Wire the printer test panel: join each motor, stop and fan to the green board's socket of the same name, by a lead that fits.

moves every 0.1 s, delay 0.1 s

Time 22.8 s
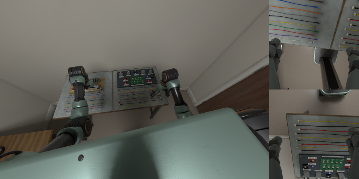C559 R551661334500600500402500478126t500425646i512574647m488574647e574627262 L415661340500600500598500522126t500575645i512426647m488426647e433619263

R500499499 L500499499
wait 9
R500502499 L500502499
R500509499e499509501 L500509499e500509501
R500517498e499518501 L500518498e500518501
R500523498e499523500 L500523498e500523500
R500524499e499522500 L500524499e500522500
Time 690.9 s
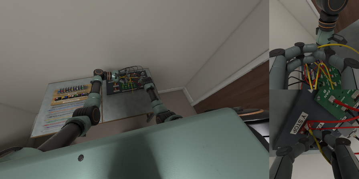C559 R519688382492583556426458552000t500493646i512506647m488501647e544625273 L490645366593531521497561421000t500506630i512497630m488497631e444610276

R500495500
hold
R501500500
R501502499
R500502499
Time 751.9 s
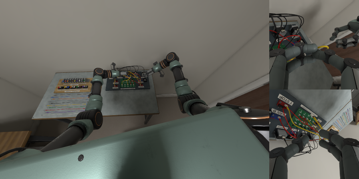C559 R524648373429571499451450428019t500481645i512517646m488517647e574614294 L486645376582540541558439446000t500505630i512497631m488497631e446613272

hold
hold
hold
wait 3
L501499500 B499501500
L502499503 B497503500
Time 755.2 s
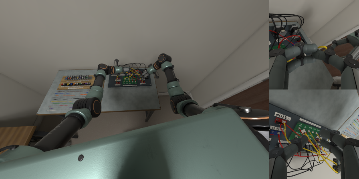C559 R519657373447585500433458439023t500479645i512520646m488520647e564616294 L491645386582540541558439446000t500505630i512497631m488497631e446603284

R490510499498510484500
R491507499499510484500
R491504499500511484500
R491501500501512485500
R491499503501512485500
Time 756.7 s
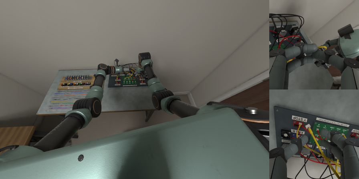C559 R512663381490599510406494466023t500479645i512520646m488520647e539611298 L491645386582540541558439446000t500505630i512497631m488497631e446603283

R501499499
R502499499t500504500i500496500m500496500
Rt500505500i500495500m500495500
Rm500495500
Rt500505500i500495500m500495500
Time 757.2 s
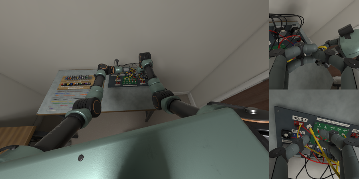C559 R512663381490599510406494466017t500483645i512517646m488517647e539611298 L491645386582540541558439446000t500505630i512497631m488497631e446603283

Rt500505500i500495500m500495500
Rt500505500i500495500m500495500
Rt500505500i500495500m500495500
Rt500505500i500495500m500495500
Rt500505500i500495500m500495500
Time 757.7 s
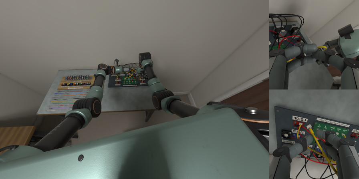C559 R512663381490599510406494466004t500490645i512510647m488510647e539611298 L491645386582540541558439446000t500505630i512497631m488497631e446603283

Rt500505500i500495500m500495500
Rt500502499i500498499m500498499
Rt500505498i500495498m500496498
Rt500506497i500494498m500496498
Rm500496499
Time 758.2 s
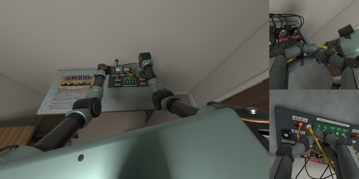C559 R512663381490599510406494466000t500494645i512507646m488505646e539611298 L491645386582540541558439446000t500505630i512497631m488497631e446603283

hold
hold
hold
hold
R501498499
hold
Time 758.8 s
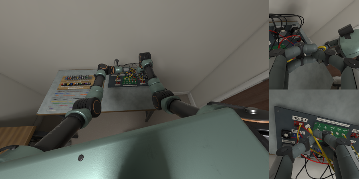C559 R512663381490599510406494466000t500494645i512505646m488504646e539611298 L491645386582540541558439446000t500505630i512497631m488497631e446603284

hold
hold
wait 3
Lt500488490i500510493m500510493
Lt500499495i500498497m500498497
Lt500513500i500485500m500485499
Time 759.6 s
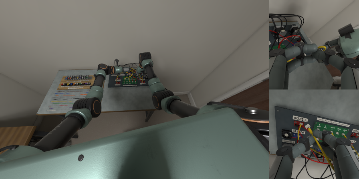C559 R512663381490599510406494466000t500494645i512505646m488504646e539611298 L491645386582540541558439446000t500506630i512497630m488497631e446603284

Lt500518500i500480500m500480500
Lt500521503i500477503m500480502
Lt500511501i500488501m500489501
Li500496500m500496500
Lt500499500
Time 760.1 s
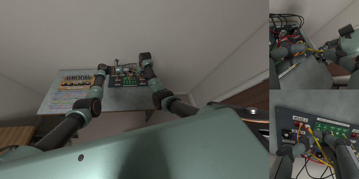C559 R512663381490599510406494466000t500494645i512505646m488504646e539611298 L491645386582540541558439446031t500525630i512476631m488477631e446603284

Lt500499500i500501500
hold
hold
hold
L499498497
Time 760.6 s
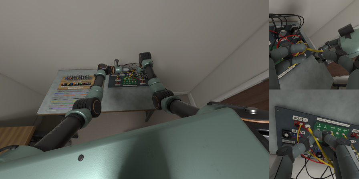C559 R512663381490599510406494466000t500494645i512505646m488504646e539611298 L491645386582540541558439446029t500524629i512477630m488477630e446603284

hold
L496497496
R500497498 L492494494
R500495498 L486491491
R500491498 L482489489
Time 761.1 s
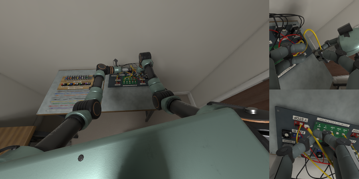C559 R512663381490599510406494466000t500494645i512505646m488504646e539611298 L488644384582540541558439446029t500524629i512477630m488477630e445604282

R500486499 L478488487
R500480499 L478488487
R500482499 L482490490
R500490499 L491494494
R500497499 L499498497
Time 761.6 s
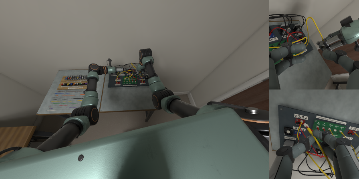C559 R512656381490599510406494466000t500494645i512505646m488504646e539610299 L479639380581540542558439446029t500524629i512477630m488477630e442610276

hold
hold
hold
hold
hold
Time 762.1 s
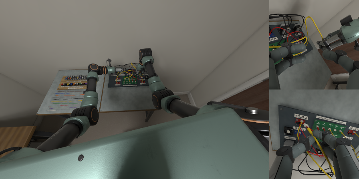C559 R512656381490599510406494466000t500494645i512505646m488504646e539610299 L479639379582540541558439446029t500524629i512477630m488477630e441610276

hold
hold
hold
R502502496501504502500 L489498490504501505500
R503505494503507504500 L479497480507503511500
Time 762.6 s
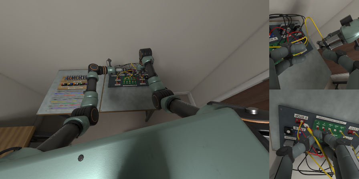C559 R512656381490599510406494466000t500494645i512505646m488504646e539610299 L478639379581540542558439446029t500524629i512477630m488477630e442610276

R504507492504508505500 L474497474509504514500
R503505492504508505500 L477496474508503514500
R504507492504509505500 L477497473507503514500
R504508492504510505500 L477496474507503513500
R505511492505511506500 L479497475507503512500
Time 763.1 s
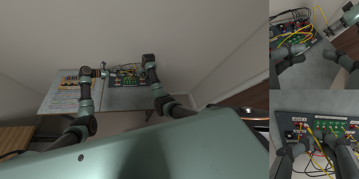C559 R514660378484597519403487481000t500494645i512505646m488504646e542616292 L466638367572553544567463435029t500524629i512477630m488477630e439618265

R505513490506513507500 L479497476506502512500
R505515488507515508500 L481497478506502511500
R506515487508516510500 L481497479506502511500
R507513486508516510500 L483497480505503510500
R508512485507516510500 L484497480505503510500
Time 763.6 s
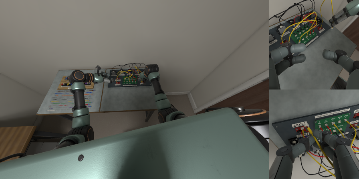C559 R516667374477591535403474503000t500494645i512505646m488504646e547624278 L455637356562562548570485430029t500524629i512477630m488477630e436624254

R508509485507516511500 L485497480505503510500
R507506485507515511500 L487497481505502509500
R505503489504510507500 L492497487503502506500
hold
hold
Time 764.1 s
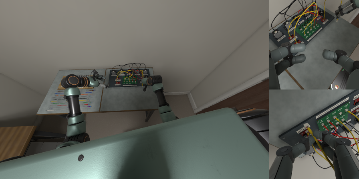C559 R519670368473583549412459522000t500494645i512505647m488504646e553629262 L448636348555567550567500426029t500524629i512477630m488477630e432626246

hold
hold
hold
hold
L501498499
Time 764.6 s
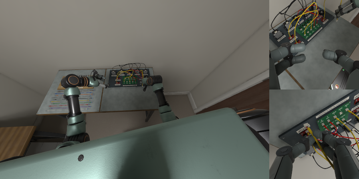C559 R520671368473583549411459522000t500494645i512505647m488504646e553629262 L448636348555567550567500426029t500524629i512477630m488477630e432626246

hold
hold
hold
hold
hold
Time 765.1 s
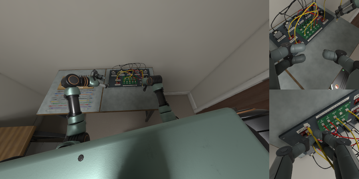C559 R519671368473583549411459522000t500494645i512505647m488504646e553629262 L449636348555567550567500426029t500524629i512477630m488477630e432626246

B501504500
B505515500
B509530500
B514544500
B516554500
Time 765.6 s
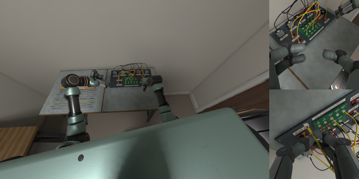C559 R518671368473583549412458521000t500494645i512505647m488504646e551629262 L447636348554567550567500426029t500524629i512477630m488477630e431626247

B517556501
B516553501
B513542500
B509529500
B504513500
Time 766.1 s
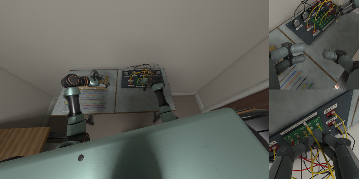C559 R521670368474583549411460522000t500494645i512505647m488504646e557629261 L450637348555567550567499426029t500524629i512477630m488477630e437626246

hold
hold
hold
hold
hold
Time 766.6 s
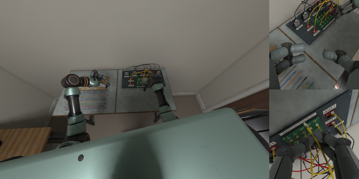C559 R519671368473583549412459522000t500494645i512505647m488504646e551629262 L448636348555567550567500426029t500524629i512477630m488477630e431626246

hold
hold
hold
hold
hold
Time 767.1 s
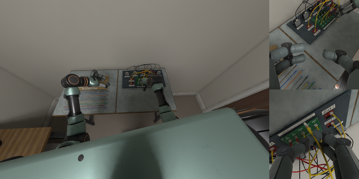C559 R519671368473583549411459522000t500494645i512505647m488504646e553629262 L448636348555567550567500426029t500524629i512477630m488477630e432626246

hold
hold
hold
hold
hold
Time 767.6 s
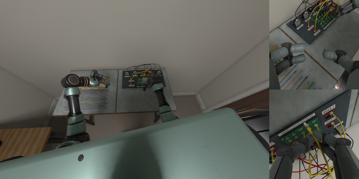C559 R520671368473583549411459522000t500494645i512505647m488504646e553629262 L449636348555567550567500426029t500524629i512477630m488477630e432626246

R500499499 B500501499
R499499500500499500500 B500503496
R498499500 B501504494
R497499500500498500500 B501506492
R496499501500498500500 B501507490
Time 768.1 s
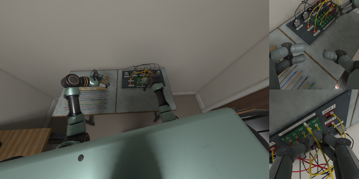C559 R519671368473583548411459521000t500494645i512505646m488504646e552629262 L448636348555567550567500426029t500524629i512477630m488477630e432626246

R496499502500498500500 B501508488
R495498501500497500500 B502509487
R495498501500496500500 B502511485
R494499502500497500500 B502512483
R493500502500497500500 B502513481
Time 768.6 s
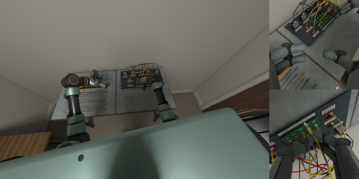C559 R516670369470583547410459516000t500494645i512505647m488504646e552628265 L448636348555567550567500426029t500524629i512477630m488477630e432626246

R493499501501496500500 B502513480
R493498502501495500500 B503514479
R493499502500495500500 B503515478
R493499503500495500500 B503516477
R492499502500495500500 B503517476
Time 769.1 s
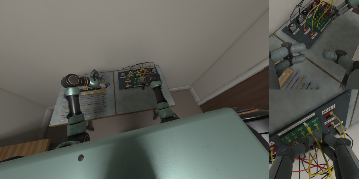C559 R513671371467583544409459509000t500494645i512505646m488504646e550628267 L448636348555567550567500426029t500524629i512477630m488477630e432626246

R492498501500495500500 B503517476
R492499501500495500500 B503517475
R491499502500495500500 B503517475
R492499502500495500500 B503518474
R492499502500495500500 B503517475
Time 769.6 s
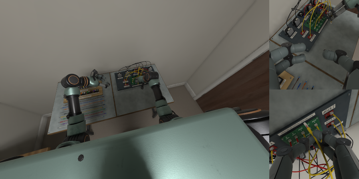C559 R508671372463583541409459501000t500494645i512505647m488504646e549627271 L449636348555567550567500426029t500524629i512477630m488477630e433626246

R491499501500495500500 B503517475
R491499500500495500500 B503517475
R492499500500495500500 B503517476
R492499501500496501500 B503516477
R493499501500496501500 B503515478
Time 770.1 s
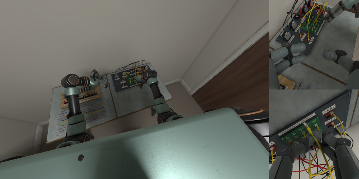C559 R504670373460583538409459493000t500494645i512505647m488504646e547626273 L449636348555567550567500426029t500524629i512477630m488477630e433626246

R494499500500496500500 B502514479
R494499500500496500500 B502513480
R494499500500496500500 B502513482
R495499499501496500500 B502512483
R495499499500497500500 B502511485
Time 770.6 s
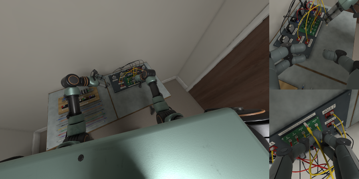C559 R500671374457583535410459486000t500494645i512505646m488504646e545625276 L448636348555567550567500426029t500524629i512477630m488477630e432626246

R495499499500498500500 B502509486
R496498500500498500500 B502508488
R497499500500498500500 B501506490
R498499500500498500500 B501506492
B500504494
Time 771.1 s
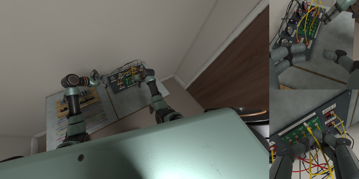C559 R498671374455583533410459483000t500494645i512505647m488504646e544624277 L449636348555567550567500426029t500524629i512477630m488477630e432626246

R500499498
R500499498 B500501498
hold
hold
hold
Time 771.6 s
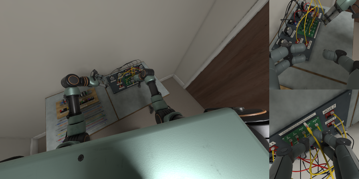C559 R497671374455583533411459482000t500494645i512505647m488504646e543624277 L449636348555567550567500426029t500524629i512477630m488477630e432626246

hold
hold
L503501503505506503500t500497500i500503500m500503500
L506502509509512505500t500495500i500505500m500505500
L508503512511515506500
L507503511511515507500i500505500m500505500
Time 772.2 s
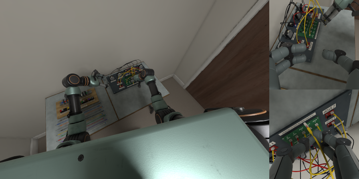C559 R497671374455583533411459482000t500494645i512505646m488504646e543624277 L450637350557566550561507421025t500522630i512479630m488479630e433626248

L508503511512514507500t500497500m500504500
L508503510512514506500
L508503510513514506500t500500499m500501500
L508502510513514506500t500496497i500505498m500505498
L509502509512514506500t500500499i500501499m500501499
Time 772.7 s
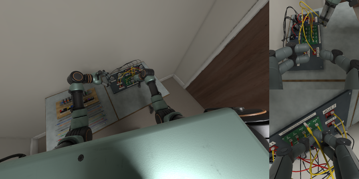C559 R497671373455583533411459482000t500494645i512505647m488504646e543624277 L454639356562562548537530412016t500517629i512484630m488484630e434624253

L509502510513513506500t500495498i500504498m500505498
L509502509513513506500t500500502i500498501m500498501
L509501509513513506500
L510501509514513507500t500502502
L510502508514513506500
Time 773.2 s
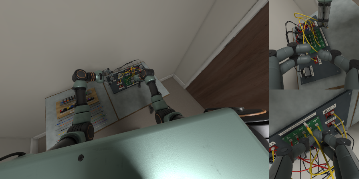C559 R497671373455583533411459482000t500494645i512505647m488504646e543624277 L458640362567559546511553416012t500515629i512486630m488486630e436622258

L510501508514513506500
L510500508513513506500
L511501508514513506500
L511501508514512506500
L511501508515512506500
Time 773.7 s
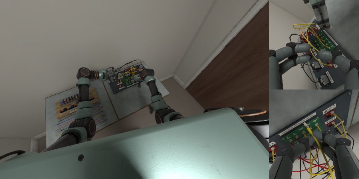C559 R497671373455583533411459482000t500494645i512505646m488504646e543624277 L463641366571555543487572431014t500516630i512485630m488485630e438619263

L511500508515512505500
L511500507515512505500
L512500506515512506500
L512499506515511506500
L512500506515511505500
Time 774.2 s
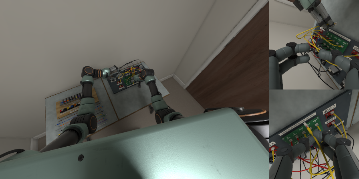C559 R497671373455583533411459482000t500494645i512505647m488504646e543624277 L469642371575551542467584458014t500516630i512485630m488485630e440616268

L512500506515511505500
L512500505515511506500
L513499505515511505500
L513499505516511505500
L513499505516511505500
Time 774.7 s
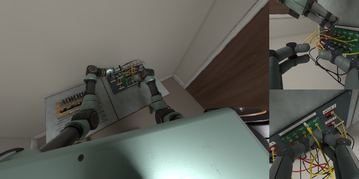C559 R497671373455583533411459482000t500494645i512505647m488504646e543624277 L476642374579547539453588489014t500516630i512485630m488485630e442613272

L513499504516511506500
L513499504516511505500
L513500503516510505500
L513498503516510505500
L513499503515510505500
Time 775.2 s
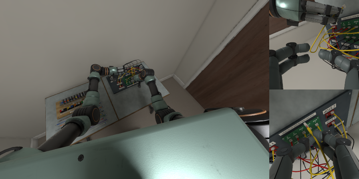C559 R497671373455583533411459482000t500494645i512505646m488504646e543624277 L482643377582544537446581523014t500516630i512485630m488485630e443610276

L508499501510506503500
hold
L500499498
hold
L501499499500500501500
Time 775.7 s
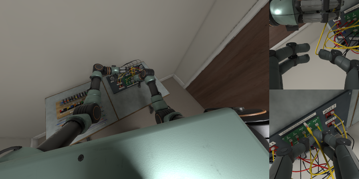C559 R497671373455583533411459482000t500494645i512505647m488504646e543624277 L486643378583542536446574540014t500516630i512485630m488485630e445608278

L504502504502502504500
L507504509505504506500
L509505511506504508500
L510506510505504508500
L511507508504503506500
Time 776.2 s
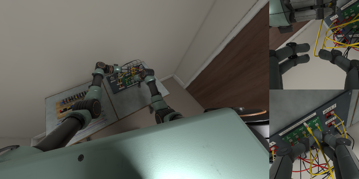C559 R497671373455583533411459482000t500494645i512505646m488504646e543624276 L489645382581548534441566547014t500516630i512485630m488485630e445604282

L512506506503502503500
L513507504
L512506503500500501500
L507503500
hold
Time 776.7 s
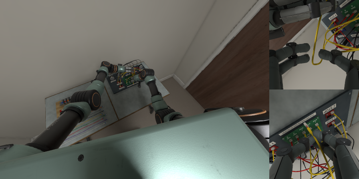C559 R497671373455583533411459482000t500494645i512505646m488504646e543624276 L495649386580550533440562550014t500516630i512485630m488485630e446595290

hold
L500498497
Lt500495500i500504501m500504501
Lt500494500
Li500505500m500505500
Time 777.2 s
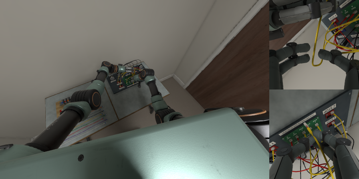C559 R497671373455583533411459482000t500494645i512505647m488504646e543624277 L495649386580550534440562550011t500515630i512486631m488486631e447594290

Lt500496500i500506500m500505500
Lt500497500i500506500m500506500
Lt500497500i500505500m500505500
Lt500496500i500506500m500505500
Lt500496499i500506499m500506499
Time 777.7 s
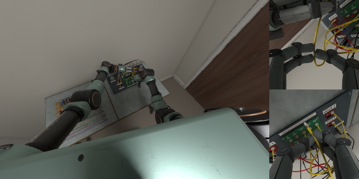C559 R497671373455583533411459482000t500494645i512505647m488504646e543624276 L495649386580550534440562550000t500509630i512493631m488493631e447594290

Lt500495499i500506499m500506499
Lt500497499m500506499
Lt500493495i500505497m500506496
Lt500487490i500510493m500511492
Lt500483486i500513490m500514489
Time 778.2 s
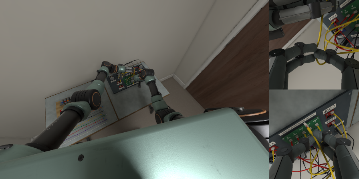C559 R497671373455583533411459482000t500494645i512505646m488504646e543624276 L495649386580550534440562550000t500508631i512497631m488496632e447594290

Lm500513491
hold
hold
hold
hold
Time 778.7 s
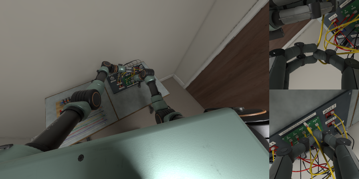C559 R497671373455583533411459482000t500494645i512505646m488504646e543624276 L495649386580550534440562550000t500507630i512497631m488499630e447594290

hold
hold
Rt500503498i500498498m500499499
Rt500496500i500504500m500506501
Rt500488500i500511500m500513500
